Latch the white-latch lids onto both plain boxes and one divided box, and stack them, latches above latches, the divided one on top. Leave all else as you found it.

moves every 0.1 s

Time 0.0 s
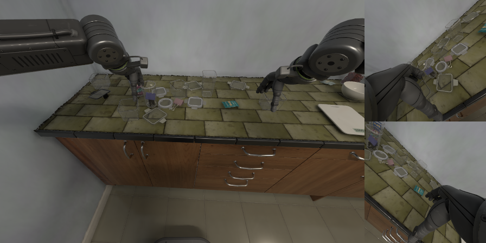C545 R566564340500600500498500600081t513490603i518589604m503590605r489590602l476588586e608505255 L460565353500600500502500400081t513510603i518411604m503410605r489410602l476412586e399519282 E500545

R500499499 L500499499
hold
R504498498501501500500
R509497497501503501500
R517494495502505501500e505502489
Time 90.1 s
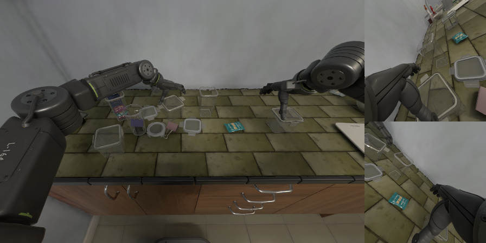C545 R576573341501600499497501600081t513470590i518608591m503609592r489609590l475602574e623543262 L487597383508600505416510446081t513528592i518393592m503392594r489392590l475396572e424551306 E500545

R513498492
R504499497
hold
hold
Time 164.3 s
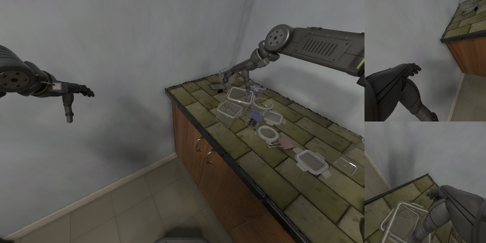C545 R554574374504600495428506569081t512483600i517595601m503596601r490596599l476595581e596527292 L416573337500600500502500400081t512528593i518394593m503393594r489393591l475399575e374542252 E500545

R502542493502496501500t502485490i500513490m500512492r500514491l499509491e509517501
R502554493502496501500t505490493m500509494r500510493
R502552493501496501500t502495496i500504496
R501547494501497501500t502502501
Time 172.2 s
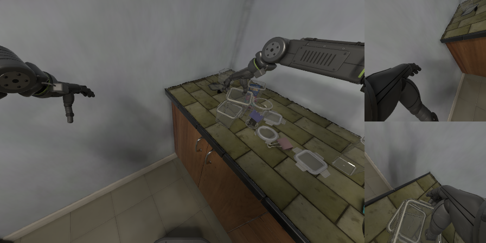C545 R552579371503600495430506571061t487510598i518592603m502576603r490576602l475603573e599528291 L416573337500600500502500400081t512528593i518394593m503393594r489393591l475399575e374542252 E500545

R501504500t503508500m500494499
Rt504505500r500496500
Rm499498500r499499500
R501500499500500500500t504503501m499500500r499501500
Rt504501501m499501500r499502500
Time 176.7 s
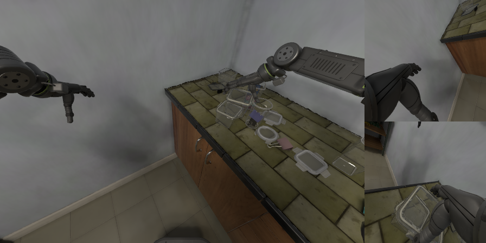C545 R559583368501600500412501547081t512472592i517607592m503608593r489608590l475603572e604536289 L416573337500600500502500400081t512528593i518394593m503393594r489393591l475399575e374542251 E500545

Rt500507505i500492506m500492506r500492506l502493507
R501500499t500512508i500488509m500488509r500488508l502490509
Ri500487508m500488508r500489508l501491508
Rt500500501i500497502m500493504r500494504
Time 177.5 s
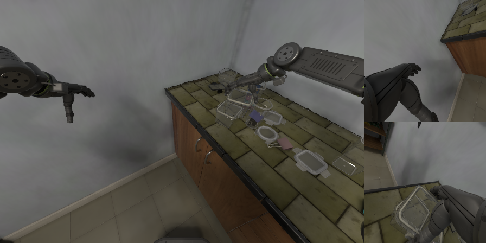C545 R559583368501600500412501547081t513480597i518599598m503599599r490598598l477592583e604536289 L416573337500600500502500400081t512528593i518394593m503393594r489393591l475399575e374542252 E500545

hold
Ri500493503r500498501
Rt499504502i499492504r500497501
Rt499504502m500497501
R500500499t499505502i499491504m500496501r500496501
R500499499
R499498500500502500500
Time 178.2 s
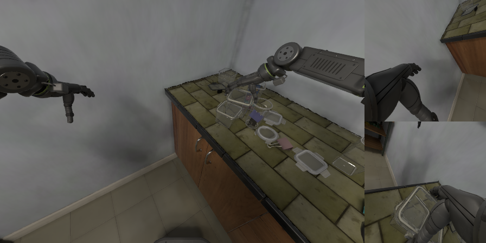C545 R559583368500600500412500547081t513481598i518599599m503597600r489596598l476590584e604536289 L416573337500600500502500400081t512528593i518394593m503393594r489393591l475399575e374542252 E500545

R496498502501505500500
R493499504501507500500t498506502r501499501
R490499505501509500500
R490499505500509500500
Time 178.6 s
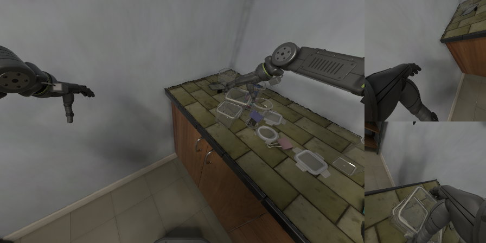C545 R558583369500600500415500552081t513481599i518599599m503597600r489597598l476590584e603535289 L416573337500600500502500400081t512528593i518394593m503393594r489393591l475399575e374542251 E500545

R490499505500509500500t498505502r501496502
R491499504500508500500
R493499503501507500500
R496499502501505500500r502495502
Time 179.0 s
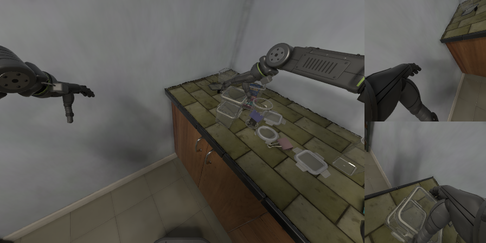C545 R555583371500600500421500561081t512481598i518598599m503597600r489596599l476590584e602534290 L416573337500600500502500400081t512528593i518394593m503393594r489393591l475399575e374542251 E500545

hold
hold
R500499499
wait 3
Rt498505501i499493503m500496501
hold
hold
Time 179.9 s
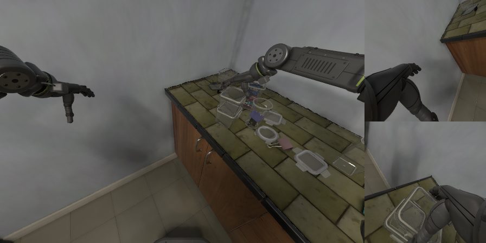C545 R554583372500600501423500563081t513481599i518598599m504597601r489596599l476590584e602533290 L416573337500600500502500400081t512528593i518394593m503393594r489393591l475399575e374542251 E500545

hold
Rt497503501m500495502r502494502
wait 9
R500500499499500500500
R500501499
R499502498499501499500
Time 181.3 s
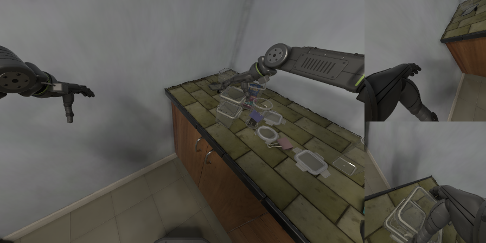C545 R554583372500600500423500563081t512481599i518599599m504597601r490596599l476590584e601534290 L416573337500600500502500400081t512528593i518394593m503393594r489393591l475399575e374542251 E500545

hold
hold
R500502499
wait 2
R500499499500500500500t499503501i498492503m499495501r502493502
hold
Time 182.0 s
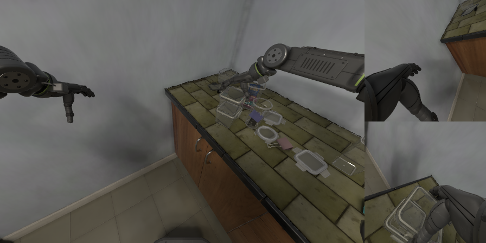C545 R553583372501600500423500564081t513481599i518598599m503597601r489595599l476590584e601533291 L416573337500600500502500400081t512528593i518394593m503393594r489393591l475399575e374542252 E500545

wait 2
Rt497504502i499494503m500496501r502496502
R501501499t499501500i500498501m500498500r501498501
R500501499499500500500t500500499i500501500m500501500r500501500
Rt500500499i500501499m500501499r500501499l500501499
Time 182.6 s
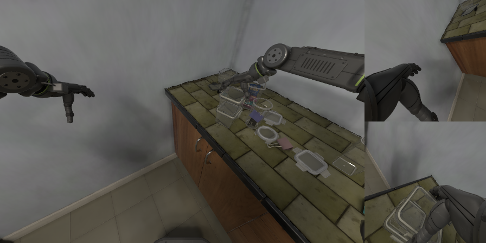C545 R553583372501600500423500564081t514480598i518600598m503597601r489596599l476590584e601533291 L416573337500600500502500400081t512528593i518394593m503393594r489393591l475399575e374542252 E500545

R500501499t499498499i500501499m500502499r500501499l500502498
Rt499497498i500501498m500502498r501502498l500503498
Rt499495497i500504497m500505496r501504497l500505496
Rt498492494i500508493m500508494r501509493l499509492
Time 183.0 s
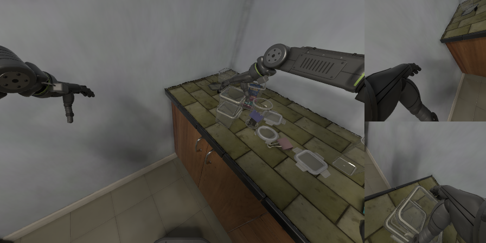C545 R553583372501600499423501564081t514477596i518602596m503600599r489599597l476593582e601534291 L416573337500600500502500400081t512528593i518394593m503393594r489393591l475399575e374542252 E500545

Rt499493494i500506495l499508493
Rt499496496i500503498r500507495l499508493
Rt500500499
Rt500501501
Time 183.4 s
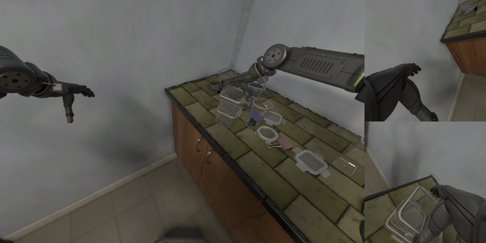C545 R553584372501600499423501564081t512471591i518608592m503607594r490608590l475602574e601534291 L416573337500600500502500400081t512528593i518394593m503393594r489393591l475399575e374542251 E500545

hold
R501498498
hold
R500497498
R500497499
R500491499
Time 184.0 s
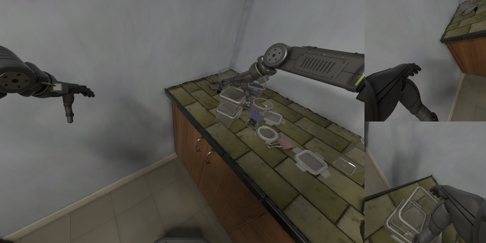C545 R553583372501600499423501564081t512471592i518607592m503607594r490608590l475602574e601533290 L416573337500600500502500400081t512528593i518394593m503393594r489393591l475399575e374542251 E500545

R500483499
R500478498
R500477498
R500483498
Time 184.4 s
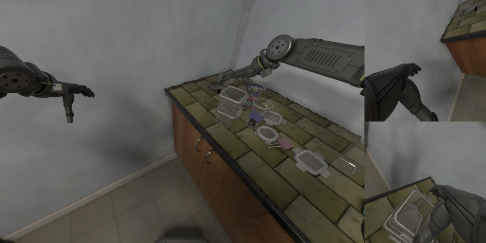C545 R553577372501600499423501564081t512471592i518607592m503607594r490608590l475602574e601531290 L416573337500600500502500400081t512528593i518394593m503393594r489393591l475399575e374542251 E500545

hold
hold
R501499499
hold
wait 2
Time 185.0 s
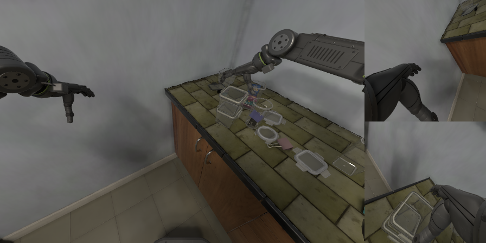C545 R553575372501600499423501564081t512471592i518607592m503607594r490608590l475602574e601531290 L416573337500600500502500400081t512528593i518394593m503393594r489393591l475399575e374542251 E500545

hold
R501500499
hold
hold
R501499499
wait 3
L500498499
R500495499e498493500 L500494499e500494501
R500488499e498486500 L501488499e500488501
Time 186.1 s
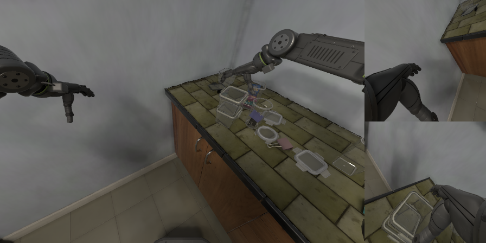C545 R554575372501600499423501564081t512471592i518607592m503607594r490608590l475602574e600530290 L415573337500600500502500400081t512528593i518394593m503393594r489393591l475399575e374542251 E500545

R500479498501500500500e499478501 L501480498e500480501
R501473498e499474501 L501473498e501474502
R501467498e498472501 L500467498e501471502
R501468499e498474502 L500468499e501472502
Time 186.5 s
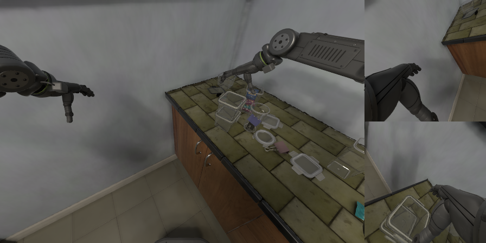C545 R554574372501600500423501564081t512471592i518607592m503607594r490608590l475602574e600530290 L416572337500600500502500400081t512528593i518394593m503393594r489393591l475399575e374542251 E500545

R500471499e498475502 L500471499e501473502
R500474499e498475502 L501473499e501473502
R500476499e499476502 L501475499e501474502
R501473498e499475502 L501473499e501473502
